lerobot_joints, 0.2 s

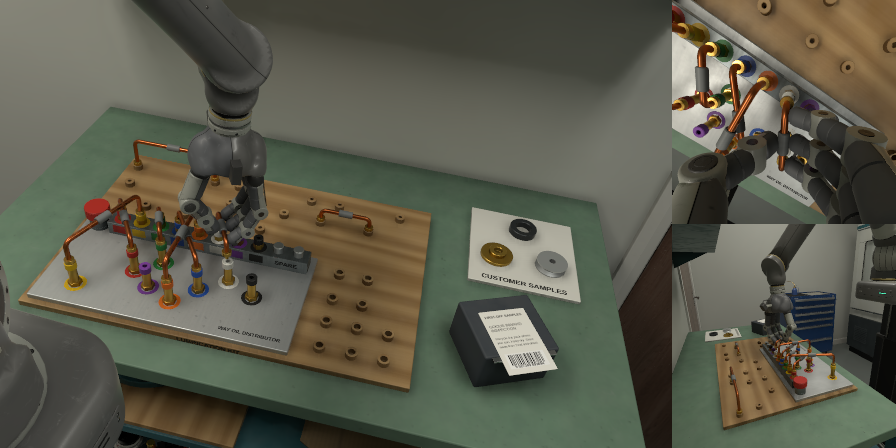R joints -28 45 -39 112 33 51 2, 549 -16 121, -5 7 -100, 55 -83 -8, 8, tips 0 -17 175, 30 12 178, 0 15 177, -30 12 178. Torso joints 927. Base. Camera -120 -318 758, 75 13 -65, 26 -96 9
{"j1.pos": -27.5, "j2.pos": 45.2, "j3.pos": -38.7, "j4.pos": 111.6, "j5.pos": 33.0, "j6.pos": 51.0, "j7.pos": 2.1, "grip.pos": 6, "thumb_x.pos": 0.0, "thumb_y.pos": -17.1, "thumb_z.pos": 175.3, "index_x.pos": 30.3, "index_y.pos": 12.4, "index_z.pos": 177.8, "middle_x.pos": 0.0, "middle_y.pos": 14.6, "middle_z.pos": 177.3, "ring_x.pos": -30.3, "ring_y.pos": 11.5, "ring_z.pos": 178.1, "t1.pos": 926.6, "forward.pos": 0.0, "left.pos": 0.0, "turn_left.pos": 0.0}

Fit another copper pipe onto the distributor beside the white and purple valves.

{"j1.pos": -27.5, "j2.pos": 45.7, "j3.pos": -38.4, "j4.pos": 111.8, "j5.pos": 33.8, "j6.pos": 49.6, "j7.pos": 2.0, "grip.pos": 0, "thumb_x.pos": 0.0, "thumb_y.pos": -9.2, "thumb_z.pos": 172.3, "index_x.pos": 30.3, "index_y.pos": 8.6, "index_z.pos": 176.6, "middle_x.pos": 0.0, "middle_y.pos": 11.1, "middle_z.pos": 176.1, "ring_x.pos": -30.3, "ring_y.pos": 6.1, "ring_z.pos": 176.2, "t1.pos": 926.6, "forward.pos": 0.0, "left.pos": 0.0, "turn_left.pos": 0.0}
